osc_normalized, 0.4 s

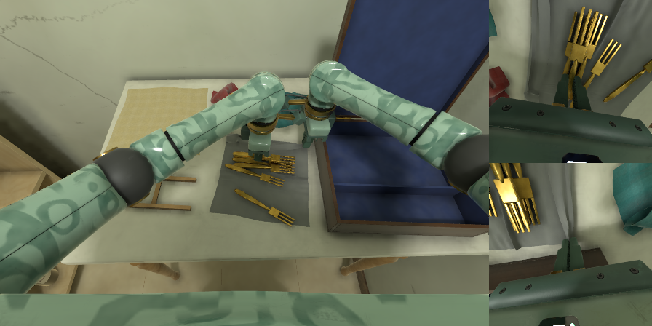R 537 -176 30, -1 0 -100, 100 0 -1, 2. L 488 -38 41, 1 0 -100, -99 11 -1, 9. Base. Head 0 58. Camera 133 0 565, 53 0 -85, 0 -100 0

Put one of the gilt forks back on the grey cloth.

[0.000, 0.000, 0.000, 0.000, 0.000, 0.000, 0.94, 0.020, 0.002, -0.088, 0.000, 0.000, 0.000, 0.88, 0.000, 0.000, 0.000, 0.000, 0.000]
